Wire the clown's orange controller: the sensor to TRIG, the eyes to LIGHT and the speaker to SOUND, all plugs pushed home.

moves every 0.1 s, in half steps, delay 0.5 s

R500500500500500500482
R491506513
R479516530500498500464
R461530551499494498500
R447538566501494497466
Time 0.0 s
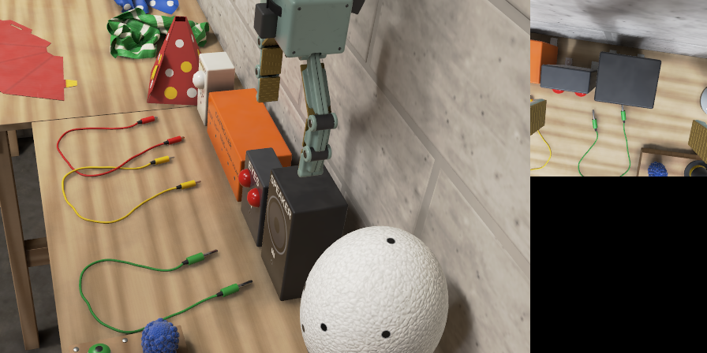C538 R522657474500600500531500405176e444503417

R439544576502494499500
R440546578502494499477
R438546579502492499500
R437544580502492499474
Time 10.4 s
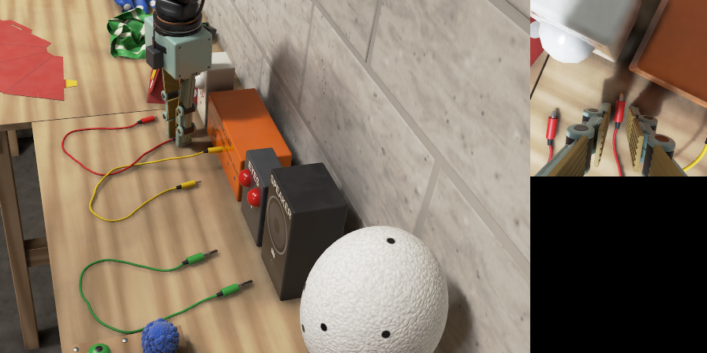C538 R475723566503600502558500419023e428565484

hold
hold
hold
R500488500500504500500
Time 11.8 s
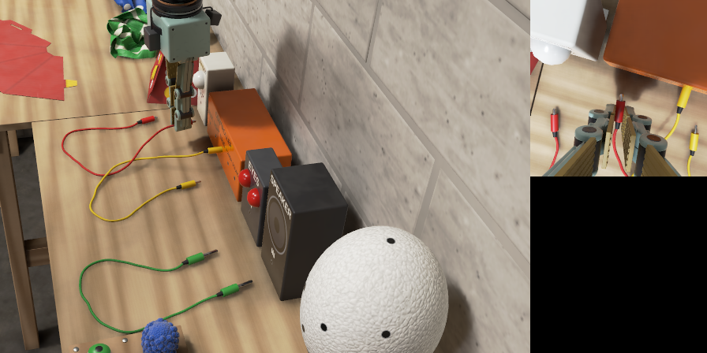C538 R477711559504600502542500409010e427554479

R506500501
hold
R498500501501500497500
hold
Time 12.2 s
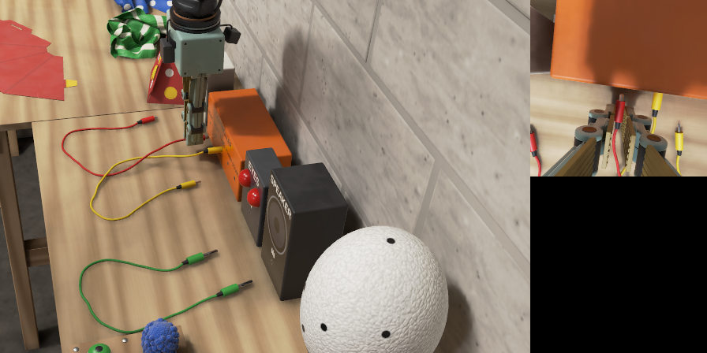C538 R484715555501600500530500405010e433555476

hold
R503498501
R506498501501498502500
R508500502
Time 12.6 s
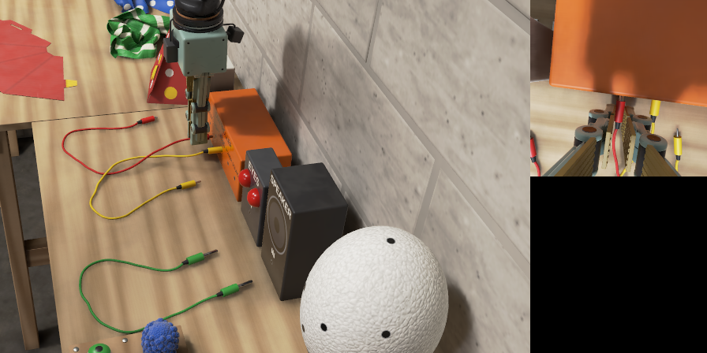C538 R485715555503600501530500405010e434556476

R511502503
R512500504
R516500507501500497500
R520500506
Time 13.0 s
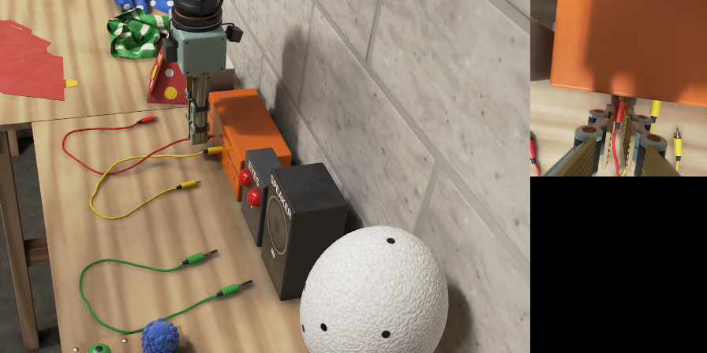C538 R486715555504600501530500405010e433556476

R524500508502500496500
hold
hold
R513500506503500493500
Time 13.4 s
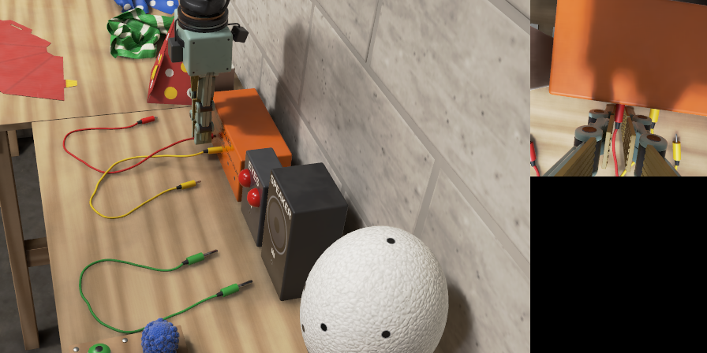C538 R488715555502600501531500405010e435558476

hold
hold
R510500505501500497500
R507500503502500499500
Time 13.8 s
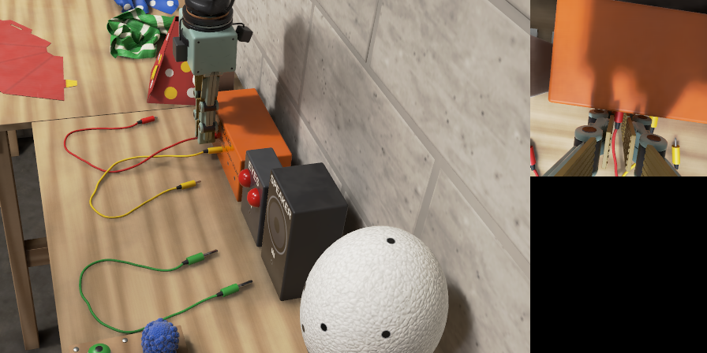C538 R489715556502600501530500405010e436559476

R503500501502500499500
R499500498
R497500499
hold
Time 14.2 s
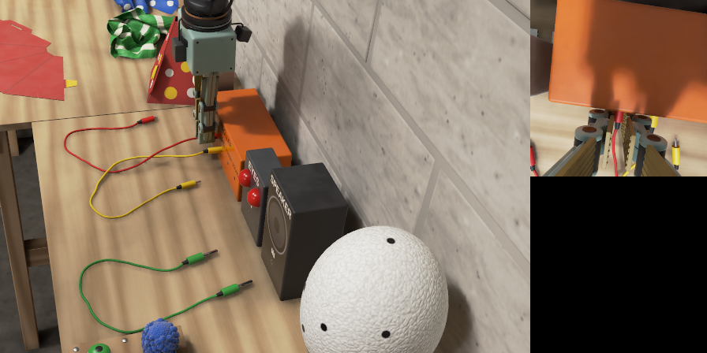C538 R489715556503600501530500405010e436559476

hold
R499500498500500500523
hold
hold
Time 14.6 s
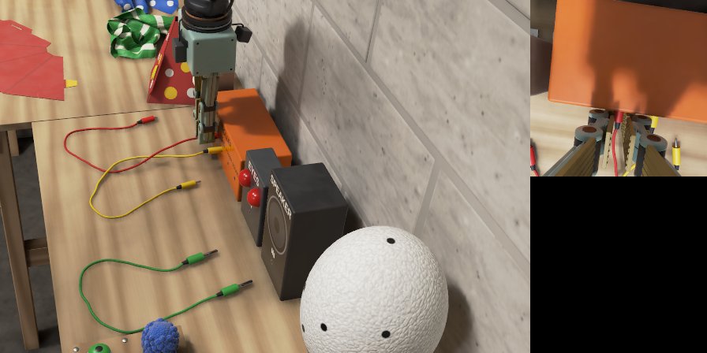C538 R489715556503600502530501405010e436558476

hold
hold
hold
hold
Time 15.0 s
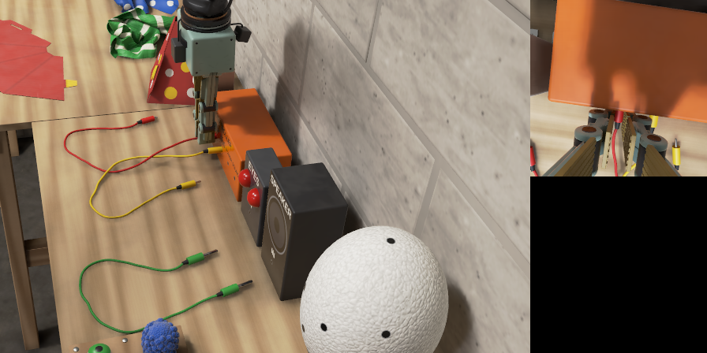C538 R489715556503600501530500405016e435558476

hold
R489486493500498500500
R477472482499496498500
R470462460501490497500
R470468441502486496500
R476480423501486494500
R482492415501484494500
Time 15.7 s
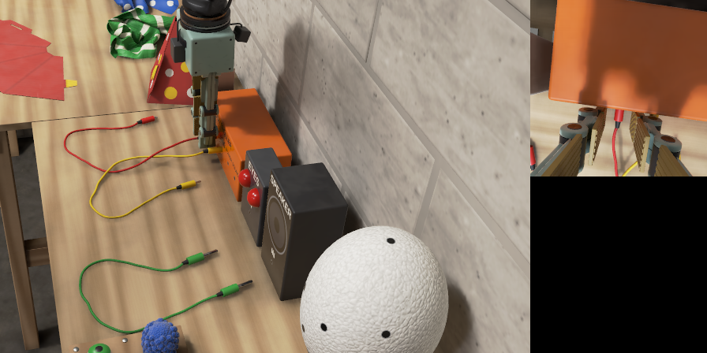C538 R489715556503600501530500405034e435558476

R488508418500484496500
R491514425498486497500
R494520445497492499500
R497522464497496499500
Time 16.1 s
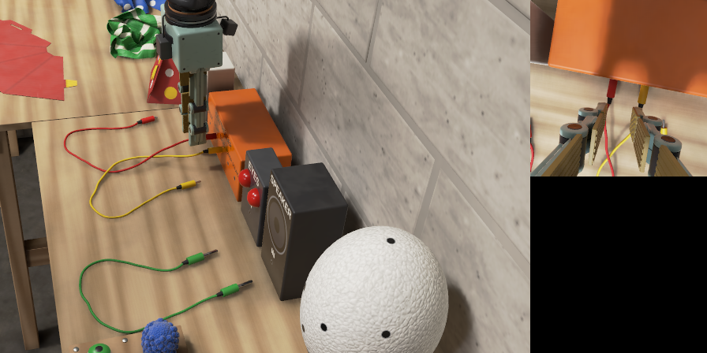C538 R483708548505600503537501407034e431545471

R499514484
hold
R500500500
R500500500498498501500
